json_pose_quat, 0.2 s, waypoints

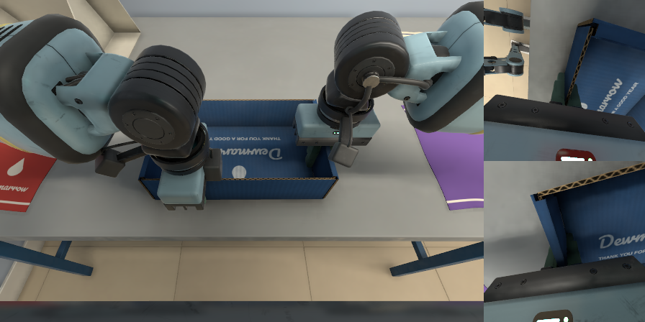R 467 -140 15, 1 0 -100, 0 100 0, 10. L 391 72 19, 1 -1 -100, 100 1 1, 2. Base. Head 0 56. Camera 228 1 365, 56 0 -83, 0 -100 0
{"right": {"position": [0.467, -0.140, 0.015], "rotation": [0.005, -0.002, 1.000, 0.001], "gripper": 0.010}, "left": {"position": [0.391, 0.072, 0.019], "rotation": [0.005, 0.705, 0.709, 0.001], "gripper": 0.002}, "base": [0.000, 0.000, 0.000], "head": [0.000, 0.979]}

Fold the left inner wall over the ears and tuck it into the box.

{"right": {"position": [0.467, -0.144, 0.007], "rotation": [0.002, -0.001, 1.000, 0.001], "gripper": 0.007}, "left": {"position": [0.391, 0.074, 0.014], "rotation": [0.004, 0.705, 0.710, -0.002], "gripper": 0.000}}
